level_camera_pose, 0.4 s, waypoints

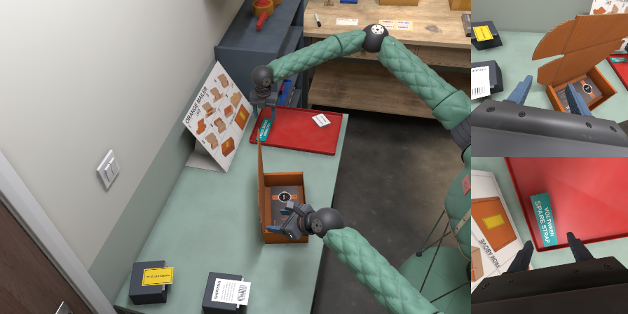R 12 1211 1395, 0 100 0, 96 0 -28, 67. L 26 1100 764, -64 58 50, 61 -1 79, 66. Base. Camera 1320, -7 72 69, 100 10 0
R503803599500600500596500472067 L506775441436558550561499579066 B500500500

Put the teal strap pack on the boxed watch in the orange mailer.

R502812604500600500596500471067
